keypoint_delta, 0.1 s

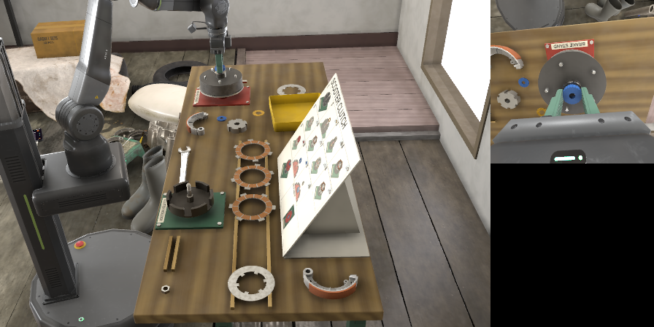R -126 806 1772, 0 100 0, 1 0 100, 34. Base. Camera 929, -2 57 82, 100 4 0

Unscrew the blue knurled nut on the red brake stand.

R499497500520500513480500486 B500500500
